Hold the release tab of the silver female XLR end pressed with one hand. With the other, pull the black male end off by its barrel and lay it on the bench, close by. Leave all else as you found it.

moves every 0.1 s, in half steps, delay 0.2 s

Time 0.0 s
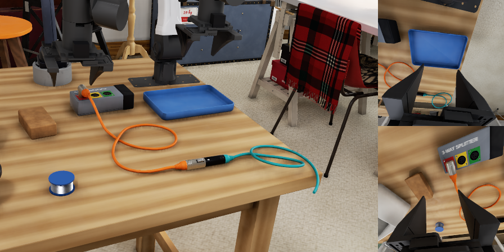C526 R446598484497600501592502540075 L513588523499600501592500540075

hold
L503502492500496500500
L506504477499490501495
L509508458499478504500
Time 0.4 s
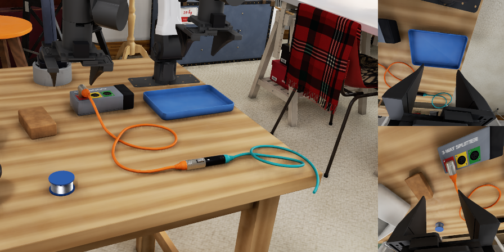C526 R446598484497600501592502540075 L513588523499600501592500540075

L511510439499464504494
L514516422500452506500
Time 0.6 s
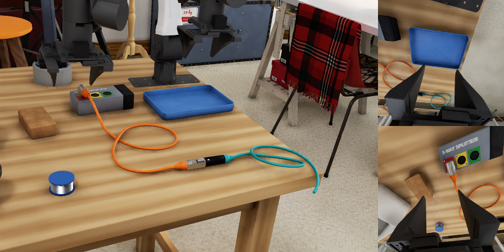C526 R446598484497600501592502540075 L513589522499600501591501542070

L515520410500444506495
L516522404501440507500
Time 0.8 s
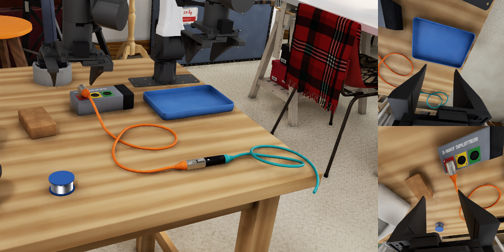C526 R446598484497600501592502540075 L514590517497600501586502551064

L515524407501438507495
L516524404501438507500
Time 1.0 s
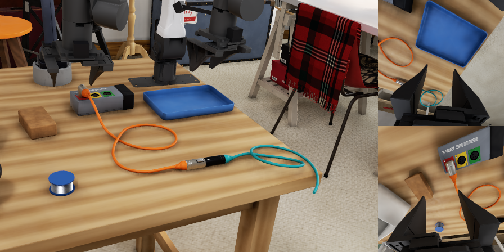C526 R446598484497600501592502540075 L515592506494600501572504570059

L516526401501438507494
L514526400503440509500
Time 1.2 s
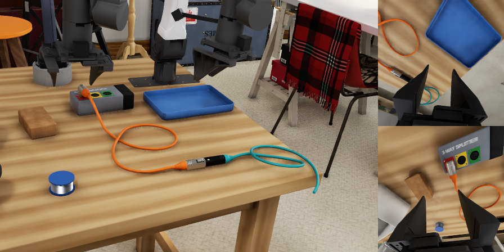C526 R446598484497600501592502540075 L516595498492600500555504583054

L514526400501440510495
L513526401501440510500
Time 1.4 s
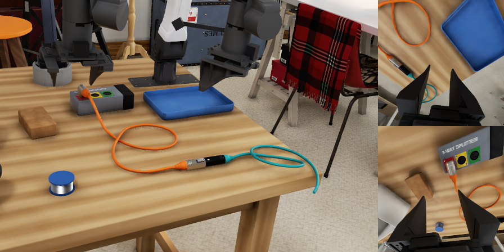C526 R446598484497600501592502540075 L518597488490599499537505593048

L511526405503440509497
L513528407503440509500
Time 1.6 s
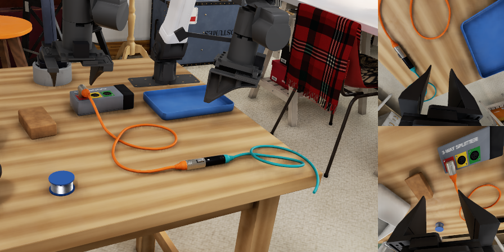C526 R446598484497600501592502540075 L519599479487599497518505598043

L514532408501444507500
L513534415501452507500
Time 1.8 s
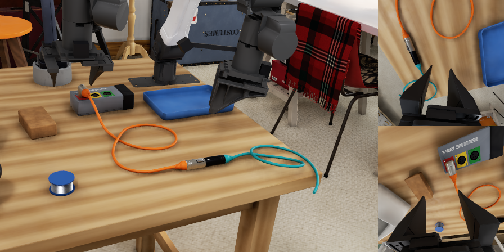C526 R446598484497600501592502540075 L520601470486599495497504600040

L510536418501458507500
L507532435501466504500
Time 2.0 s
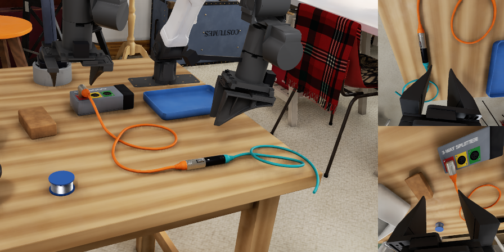C526 R446598484497600501592502540075 L522604462485599493478503598040

L503526455501476504500
L500516475500488503500
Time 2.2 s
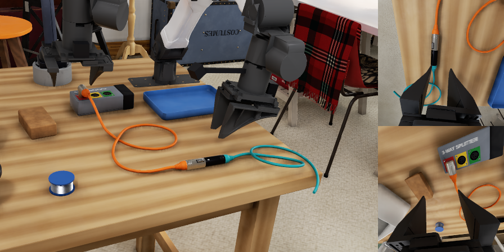C526 R446598484497600501592502540075 L523607455484598491465502594040

hold
hold
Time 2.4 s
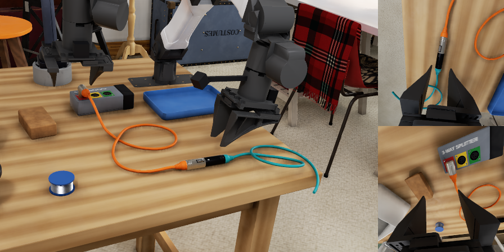C526 R446598484497600501592502540075 L523609452484598491459502591040

L499508493
R506496497500506494500 L496518493501498501500
R514494492499512487496 L494532494503498503500
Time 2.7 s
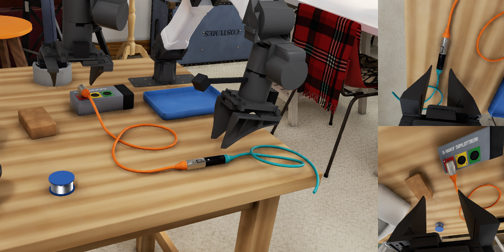C526 R446598484497600501592502540075 L524609451484598490458502591040

R526492489497520477500 L492546494504498504500
R538488485496528467497 L489558494506496503497
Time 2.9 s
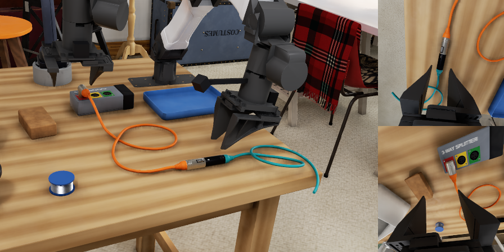C526 R446598484498600501592501539075 L524610451484598491458502591040

R551484481495536457500 L490560496
R558482477495542452496 L493554498
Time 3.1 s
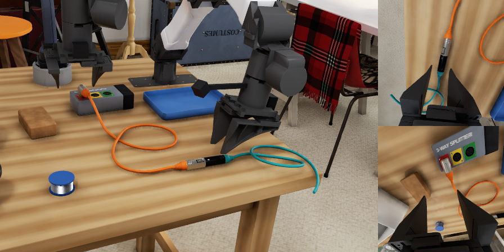C526 R448598483504600500594496534071 L523613450483598491457501590040

R561482477495542452500 L496542501503500503500
R560484478495542452497 L496532501
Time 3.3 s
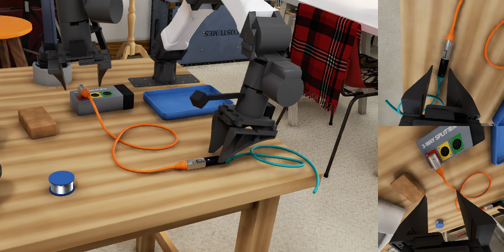C526 R453597481517599497596484523068 L523617449483598491456500590037

R561486477494544450500 L494524503
R560486475494544450496 L494522503504500501463
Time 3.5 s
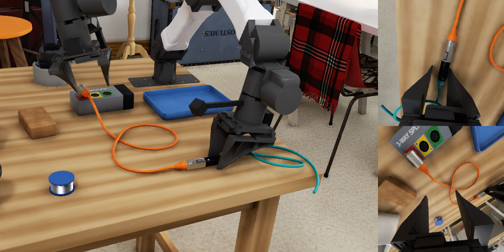C526 R459596479531595492595469510064 L523621449483598491456500590037

R561482480494542450500
R561484482494542450497
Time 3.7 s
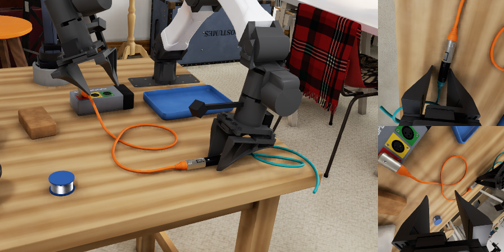C526 R465596477544588484589455497061 L523621449483598491456500590037

R560492481494542453500 L499522499
R558502480496542456496
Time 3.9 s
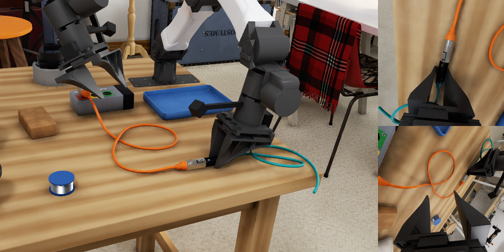C526 R471595474555580475579441486057 L522621450482598492456499590019

R558502477495544455500
R557506478495544455497 L497518497
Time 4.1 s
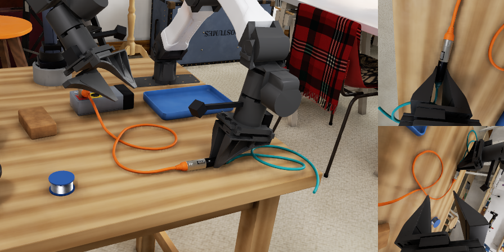C526 R477594472562570465567429477054 L522621450482598492456499590018

R548512478495544455500 L496500496499500499500
R544514477495540457500 L494476494496500499500
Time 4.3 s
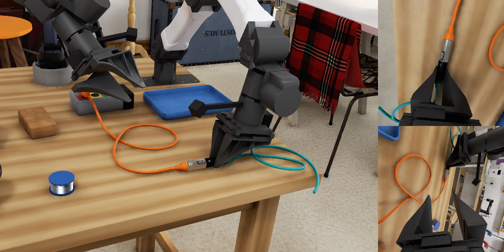C526 R483593470567559455550419470050 L522621450482598492456499590018

R547514465496530467500 L490458496494504497500
R554514456499518479500 L483440500492510497500
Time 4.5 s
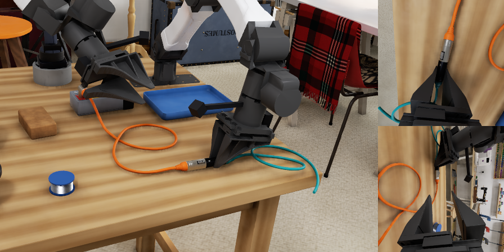C526 R489592467568546443531412465047 L522621450482598492456499590018

R556520463 L475428502487516496500
R546524464499502496500 L470426507486520494500
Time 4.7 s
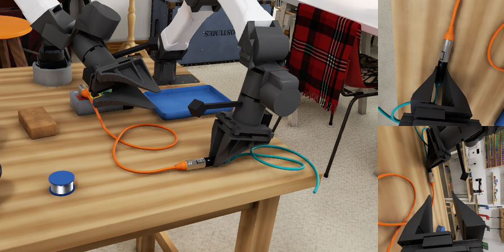C526 R492593464566537435516408464047 L522620450482598493456498590018

R530524471 L472438508489520497500
R520518478 L479458510493514498500
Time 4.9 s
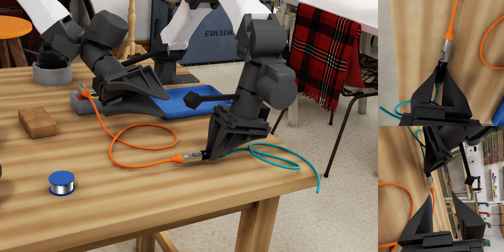C526 R498595460566535433512408463047 L519616451482598492461500592018

R513510487 L487476507
L491482503497504500500
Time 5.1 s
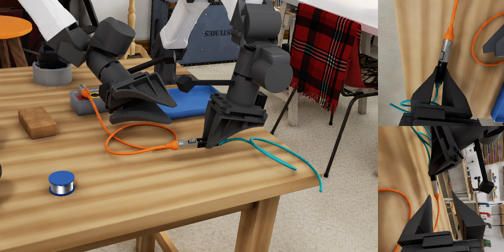C526 R501597458566535433512408464047 L517610452484598489467505594018

hold
hold
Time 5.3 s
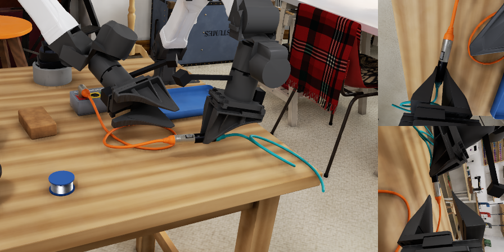C526 R502598457566535433512408464047 L516609452484598489469505595018

hold
hold
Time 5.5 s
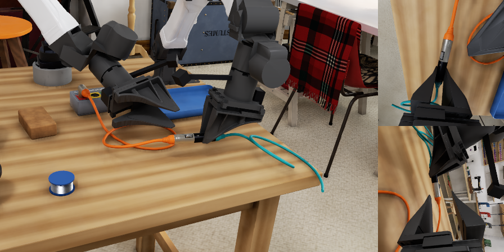C526 R502598457566534433512407464047 L516609453483598490469504595018

R510510490500502497500
R516518485500504497497
R523528478500506497500
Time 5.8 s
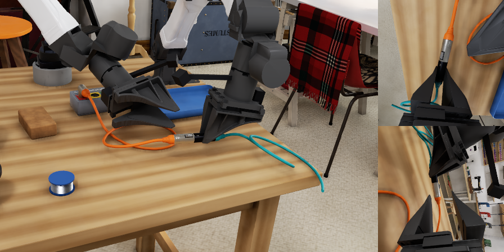C526 R502598456566534433511407464047 L516609453483598490469504595018

R527532474500506497497
R530532471500502500500
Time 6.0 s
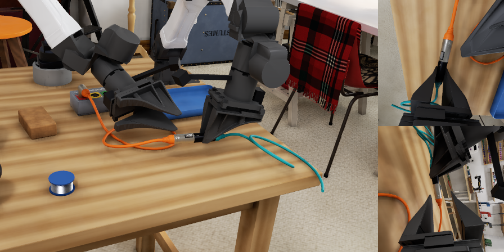C526 R503600455565534432511407464044 L516609453483598490469504595018

R530530471500500503500
R524522473
